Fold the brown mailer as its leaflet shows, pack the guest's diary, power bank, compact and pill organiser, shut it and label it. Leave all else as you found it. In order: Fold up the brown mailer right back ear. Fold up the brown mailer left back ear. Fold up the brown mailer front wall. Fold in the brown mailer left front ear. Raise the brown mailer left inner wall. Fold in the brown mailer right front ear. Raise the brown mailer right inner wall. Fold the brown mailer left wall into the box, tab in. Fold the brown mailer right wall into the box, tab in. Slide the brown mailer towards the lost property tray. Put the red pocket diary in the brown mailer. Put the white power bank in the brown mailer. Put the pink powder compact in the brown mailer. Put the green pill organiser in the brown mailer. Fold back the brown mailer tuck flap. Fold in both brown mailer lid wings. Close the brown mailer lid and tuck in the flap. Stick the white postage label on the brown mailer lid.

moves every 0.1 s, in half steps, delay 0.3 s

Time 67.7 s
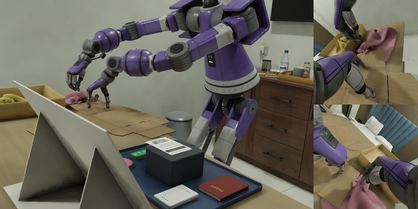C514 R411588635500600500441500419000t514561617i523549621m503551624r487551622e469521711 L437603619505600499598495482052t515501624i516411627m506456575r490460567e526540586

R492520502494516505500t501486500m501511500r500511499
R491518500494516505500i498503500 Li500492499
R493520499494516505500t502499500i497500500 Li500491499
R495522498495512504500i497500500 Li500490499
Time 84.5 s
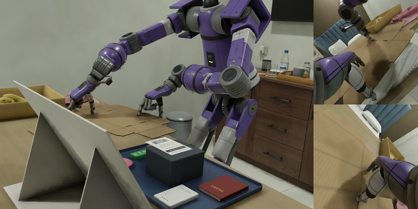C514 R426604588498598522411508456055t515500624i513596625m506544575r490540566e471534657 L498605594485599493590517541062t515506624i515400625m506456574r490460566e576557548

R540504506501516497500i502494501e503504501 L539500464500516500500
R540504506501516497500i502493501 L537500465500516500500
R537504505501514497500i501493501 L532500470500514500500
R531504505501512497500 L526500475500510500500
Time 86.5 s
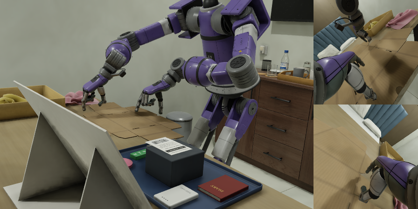C514 R437598590497599512414504449028t516520612i516582626m506544573r490540565e467534669 L495598586489599497596511525062t515505624i515400625m506456574r490460566e579546538

R491504513485464500500t500503499i501492494
R490504511486464502500t501513497i501489502m500500498r500500498
R490504511486466502500t500499500i500501499m501500500r500500499
R490504511485466500500t500496501i500503496r500500501
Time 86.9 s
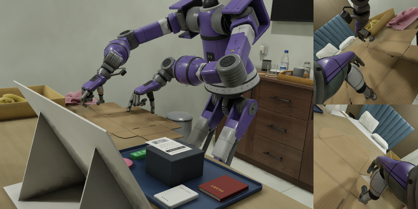C514 R436598592493600501430496429028t516518607i516578610m506544574r490540566e466532680 L488598587491600497596509526062t515505624i515400625m506456574r490460566e570546541

R489502514485464500500i500504496m500500501r500500501 L500500500
R491502513486464502500t500501500i500501500e492468515
R493502508487470501500t500499500i500499499
R493502508489476501500
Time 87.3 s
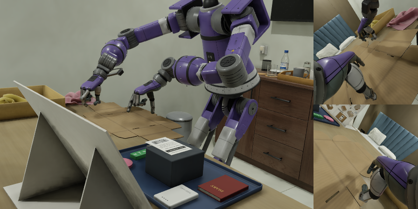C514 R434599593494599489450487414025t516520606i516576609m507544574r490540566e466531688 L488598587491600497596510526062t515505624i515400625m506456574r490460566e570546541

R494504507491480500500e493482499
R490500507492480502500
R492502506492478502500
R493500508490474502500
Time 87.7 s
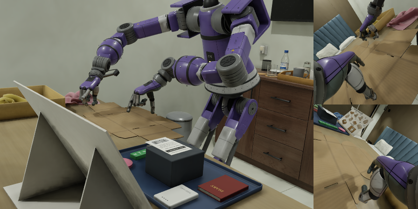C514 R432599595496598479469479407026t516519607i516575607m506544574r490540566e464524690 L488598587491600497596510526062t515505624i515400625m506456574r490460566e570546541

R493504510487470501500
R490504511486466502500
R489504510484464503500
R489502510484464503500
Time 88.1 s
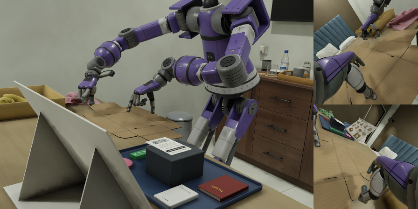C514 R430599596498596473484473405026t516518607i516575607m506544574r490540566e466530692 L488598587491600497596510526062t515505624i515400625m506456574r490460566e570546541

R491504509487470501500
R493504508490476502500
R497502504495484503500
hold
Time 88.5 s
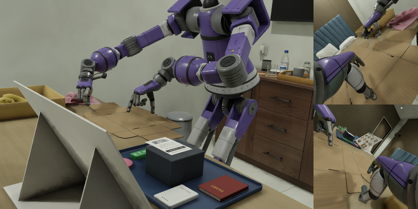C514 R428600598505593462508462408026t516518607i516575607m506544574r490540566e470540688 L488598587491600497596510526062t515505624i515400625m506456574r490460566e570546541

hold
hold
hold
hold
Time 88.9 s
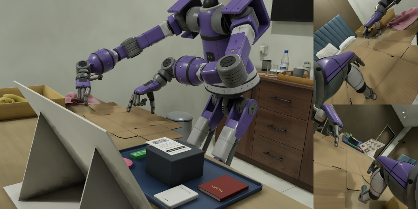C514 R428600599508591460517459410026t516518607i516575607m506544574r490540566e470541682 L488598587491600497596510526062t515505624i515400625m506456574r490460566e570546541

hold
hold
hold
R500498500
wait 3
R498514501 L501516502499500503500
R498526501 L503530505498500505500
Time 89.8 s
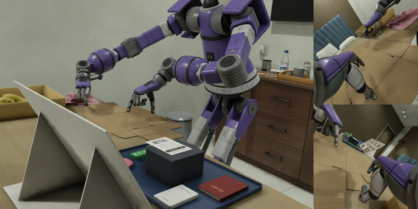C514 R428600599508591460517459410026t516518607i516575607m506544574r490540566e470541682 L488598587491600497596510526062t515505624i515400625m506456574r490460566e570546541

R500530500 L504534505497500508500
R502522499 L503524501498500510500
R502514499 L504518500499500512500
R501506497 L504514500497500512500t499500500
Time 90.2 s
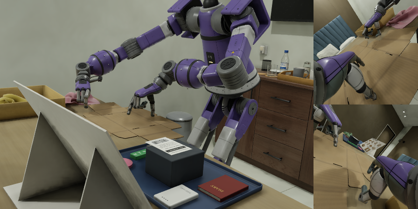C514 R428603599508591460517459410026t516518607i516575607m506544574r490540566e471542680 L489602588488599496596512526062t515505624i515400625m506456574r490460566e571548542

R502500495
R505500491 L501504502
R508500485e499496498
R513500481e499496498
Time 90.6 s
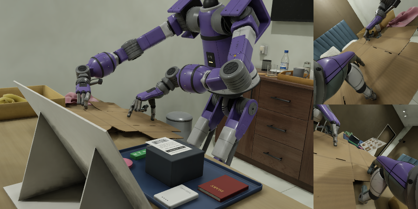C514 R428605599508591460517459410026t516518607i516575607m506544574r490540566e472543678 L489605588481598495594520526062t515506624i515400625m506456574r490460566e575551543

R515500480
R514502482i500501501 L500504500499500498500
R507502488 L497504499503500488500
L494502496507500477500
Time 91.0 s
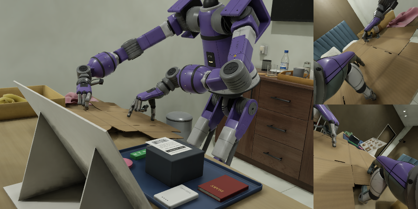C514 R430605595508591460517459410026t516518607i516575607m506544574r490540566e472543677 L489605588481598495594520526062t515506624i515400625m506456574r490460566e575551543

L494500496507500472500t500501500
R500496500 L495502498508500474500i500501500e465480496
R503484496i500499500 L496504500507500477500t500501500
R505470491 L497506499507500477500
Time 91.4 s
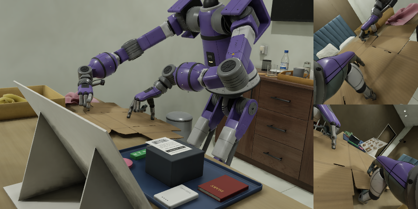C514 R431605593508591460517459410027t516518607i516576608m506544574r490540566e472543677 L488605588491600498596509527062t515505624i515400625m506456574r490460566e572550543

R509460482503500501500 L499508498503500483500
R517458475507500501500 L502512499502500490500
R521464466512500501500 Lt500499500i502501501
R526472461514500502500t500501499e483466492
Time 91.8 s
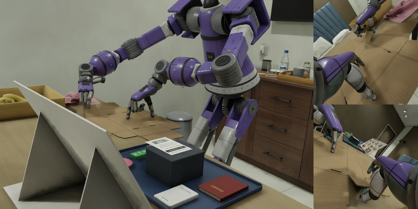C514 R432601592507591460517460410027t516518607i516575608m506544574r490540566e471543679 L488604588505600502596494527063t515506624i514400625m506456574r490460566e566546543

R526484457515500504500e484466481
R526494457517500503500 L502514499
R528510456519500502500 Li502501501
R527518459519500502500t501500500
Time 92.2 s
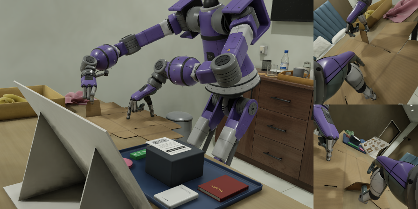C514 R437595586506595468517468407026t516518607i516575608m506544574r490540566e468537680 L488604588506600502596494527062t515505624i514400625m506456574r490460566e565546543

R520528467514506502500 Li503501500
R514532474508512503500 Li503501500
R509536481503512501500
R507534486500510500500 Li502500499
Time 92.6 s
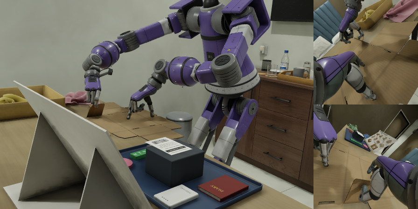C514 R443597578504598480518480404026t516519606i516575608m506544574r490540566e467533673 L488604588505600502596494527061t515505624i514401626m506456574r490460566e565546543

R505532491 Li502499499
R506528493 Li502499498
R502518495 Li502498498
Li502497497
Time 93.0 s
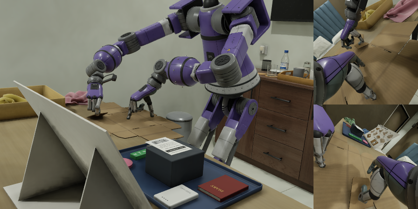C514 R445604574502598482510482402026t517519606i516575608m506544574r490540566e468535668 L488604587506600502596494527061t515505624i515402626m506456574r490460566e565546543

Li502498499
hold
Li502500501
R498502501 Li502500502
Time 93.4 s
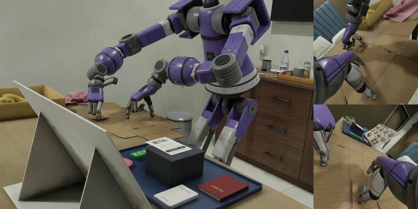C514 R446606573502598482510482402026t517519606i516575608m506544574r490540566e470537667 L488604587506600502596494527063t515505624i515399623m506456574r490460566e565546543

R494482505500496500500t499499501 Li502501502
R489458514500494500500e482470519
R481440525
R477442531500498500500 L501510502t500498500i501504501
R475442532 L502484499t500492500i500509500
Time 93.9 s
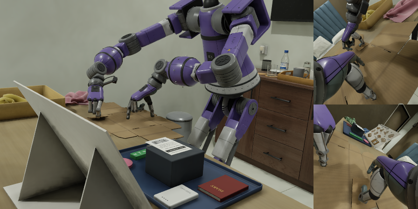C514 R445604574502598483511482402026t516518606i516575608m506544574r490540566e469536667 L488604587505600502596494527062t515505624i515400625m506456574r490460566e566546543

R481444531t500499500i500502500 L501456493502502495500t500490497i500514495
R510454535t499493506i499508506 L494450468502512504500t500489491i500512491
R545472541t499490512i499513514 L490470441502524514500t500488484i500510484e542460458
R568490537502510499500t499487515i499516515 L490492423502530519500t501490486i501510488
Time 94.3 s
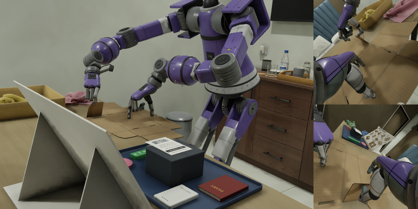C514 R441592580502598483513482402027t516518607i516575608m506544574r490540566e465529674 L488602587507600502596493527053t515500625i515407625m506456574r490460566e565545542

R574502527504522498500t500484511i500515509e493456545 L490502423504530518500t500496497i500502500
R572512517503526496500t503488505e496468529 L489506425504528518500t500489498i501510498m500500498r500500498
R564516510503528496500t501494501e504508518 L489506428502526519500t500497497i500502497m500500501r500500499
R562522504503530496500t499498500 L490508427502528519500t500493498i501507497m500500499r500500499
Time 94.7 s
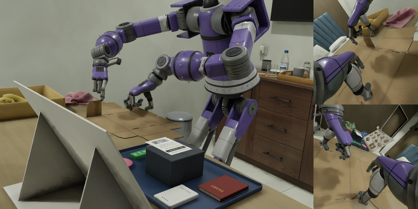C514 R450587588501599483508483402049t515504622i515593624m506544574r490540566e463523686 L486597575498600503599502510030t516485609i516423609m506456574r490460566e572538535

R555520501504534498500 L491506429504528518500t501503498i500497499m500500501r500500501
R555520499504534498500t499499500 L490508432506530517500e490436478
R541514498502526499500 L492506455507526514500t500503499e466424483
R526510499501518502500 L491500462501514513500e460428490
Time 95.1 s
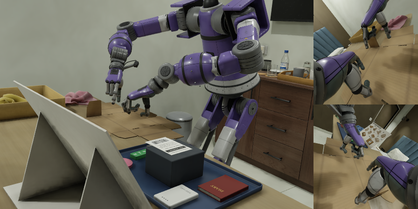C514 R463590590499599485488485402061t515495625i515599625m506544574r490540566e463522692 L483598561486599506598514490021t516478608i516428609m506456574r490460565e580532530

R518508500501512502500 L488500466497506508500e487480500
R520508500502510499500 L492504468498506505500e523546507
R520508500502510499500 L499506470501508506500e538570511
R520508500502512499500 L502504471501510506500
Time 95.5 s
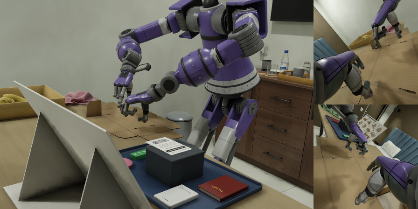C514 R471593590497599487471487405062t515494625i515599625m506544574r490540566e466531692 L481598550477597510594524477026t516481607i516425608m506456574r490460566e576518527

R527510501502516499500 L496502462500514509500
R545516501502526499500 L490504441502524514500
R554520501504530500500 L490508427504528518500
R550518499503528501500 L492506435502524519500
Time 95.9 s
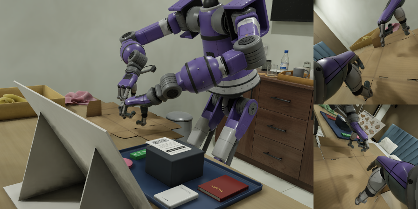C514 R475594590496599489463488408062t515494625i515599625m506544574r490540566e468535691 L480599544474596512591528471026t516481607i516425608m506456574r490460566e581528529

R535512499502520499500 L493504457500516515500
L495502480501508506500
L497500495
hold
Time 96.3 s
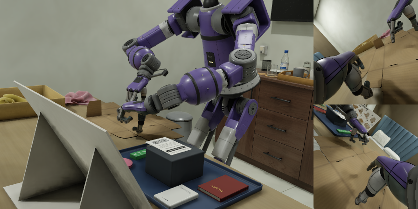C514 R485598590495599491446490417062t515494625i515599625m506544574r490540566e472544686 L478600531466592519581539457026t516481607i516425608m506456574r490460566e577540535

hold
hold
hold
hold
R501516502497500504500 L500514500498500501500
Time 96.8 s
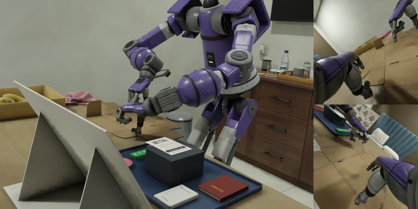C514 R486598590495600492444490418062t515494625i515599625m506544574r490540566e473546685 L478600530465591520580541455026t516481607i516425608m506456574r490460566e574541536

R502530504496500506500 L500526500
R502532504494500505500e511514508 L498528501
R501524502492500506500e510510511 L496520502
R502518504490500507500e510512513 L498512501
R503516505490500507500 L499506503
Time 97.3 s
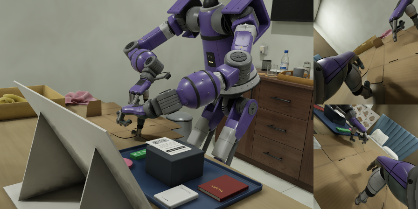C514 R486601591493599491444488418062t515494625i515599625m506544574r490540566e475548686 L478603530465591519580540455026t516481607i516425608m506456574r490460566e573542537

L497502504
L493500510
L490500516
R500504500 L487500519
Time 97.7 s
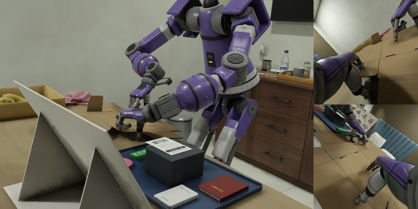C514 R486605591489598484445481419062t515494625i515599625m506544574r490540566e477550688 L477605530465591520580540455026t516481607i516425608m506456574r490460566e572543539

L485502520i500499500
R498504501502500499500t501500500 L486502518
R495502498510500493500t501502500 L492500511
R493502494520502486500 L495500504
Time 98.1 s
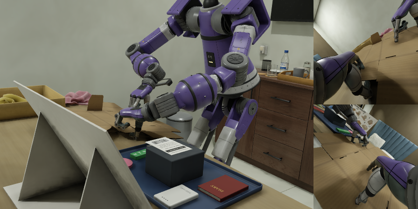C514 R486605591488598483445480419063t515494624i515599625m506544574r490540566e477550689 L476605533465591519580540455026t516482607i516425608m506456574r490460566e571544539

R495500494522500485500t500502500
R497502495522500485500 L500498500
R496504495520500486500 L497484504
R496506497520500486500t499503501 L493470508
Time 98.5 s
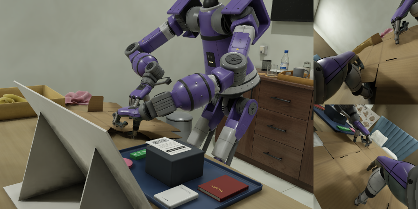C514 R486605591493599490444488418064t516493624i515599625m506544574r490540566e475549686 L474605535465591519580540455026t516482607i516424608m506456574r490460566e571544539

L487460515498500496500
R498512501508500494500t499500500 L482462524497500493500t501500499
R499514503t500499500 L475464532494500492500
L470472536492500488500
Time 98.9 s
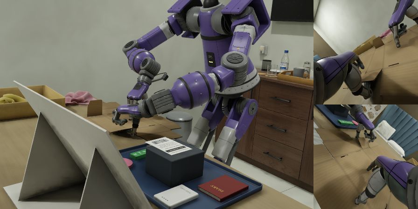C514 R486604590502600503444504417062t515495624i514599625m506544574r490540566e473545680 L473602536464591519580541455026t516482607i516424608m506456574r490460566e572543538

Ri501502500 L468484541492500484500
L467496542492500484500e456466501
L468508541492500484500
Ri502502500 L469518537491500485500
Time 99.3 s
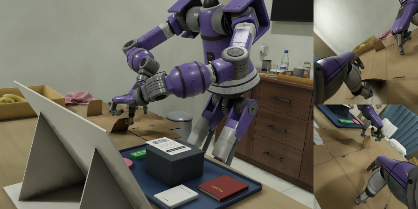C514 R486604590503600504444506417062t515494624i514598625m506544574r490540566e473545680 L469595542470594516582534454027t517482606i516424608m506456574r490460566e570537535

L474530530492494488500
L479534521497490493500
L484534514498488496500
L489534510499490498500t501500500
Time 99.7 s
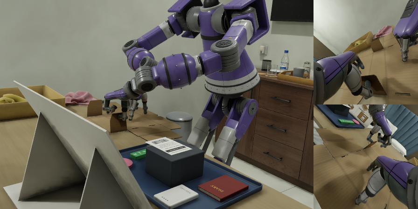C514 R486604590503600504444506417062t515494625i514598626m506544574r490540566e473545680 L463597550482598510585521452027t517482606i516424608m506456574r490460566e561532537

L492532506500494500500
Ri502503499 L495530504
L497520504
hold
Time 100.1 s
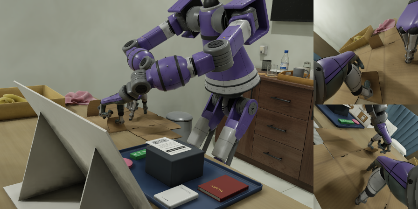C514 R486604590503600504444506417062t515494625i515598626m506544574r490540566e473545680 L460603554484599507589517458026t517482606i516424608m506456574r490460566e556533540

hold
L503478492500504500500t500501501
L510454484500506500500e516470473
L516440473t499501501e524460467
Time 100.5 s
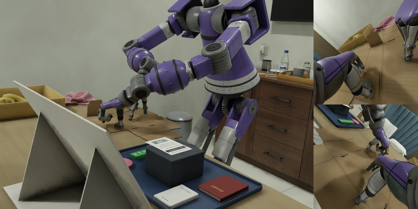C514 R486604590503600504444505417062t515494625i515599625m506544574r490540566e473545680 L459607555484599507590517459026t517481606i516424608m506456574r490460566e555536542

R501508502 L522442467500502500500e531464468
R498482501507496497500 L521440466t499500500e531466472
R494456501505492497500 L525444473e531468472
R480456500502480499500i499500500 L540458495e544468471
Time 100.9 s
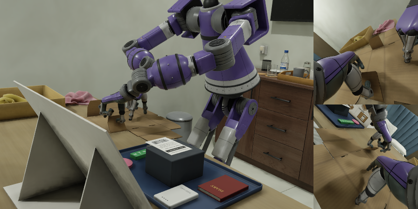C514 R486604590503600504444505418062t515494625i515599625m506544574r490540566e473545680 L462599552485599507589517457027t517482607i516424608m506456574r490460566e558531537

R474486506499468498500i498499500 L562482524e557474471
R468500506497460499500i499498501 L576494544501494502500e570468470
R468504506497460499500 L579502556500486504500e570468474
R471504505497466499500 L569510558503482505500e560488483
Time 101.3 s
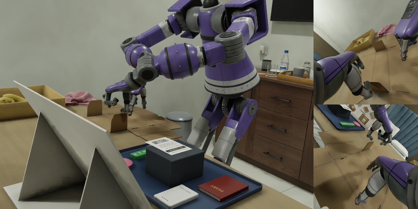C514 R484598590504600507449508414063t515494625i516601625m506544574r490540566e470541680 L467588547484599507588517456027t516482607i516424608m506456574r490460566e566524531

R477502502497472499500i500499500 L548512555503480505500e552530498
R479504503498474501500 L539518550503478505500e554568512
R475502503498470501500 L541518554502472508500e563590526
R471506505497464499500 L551524562501468511500
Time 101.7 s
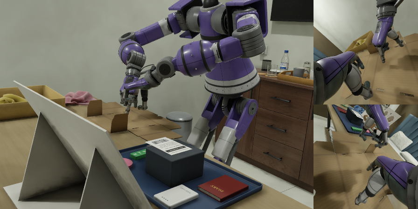C514 R478598591502600506474506404062t515494625i515600626m506544574r490540566e467535685 L482588558481598505591520464027t516482607i516424608m506456574r490460566e580519526

R468504506497462499500 L553524566499464512500
R465504505496460500500 L554524568499464512500
R465504505496460500500 L554524572501464513500
R467504504497460499500 L554524572501464513500
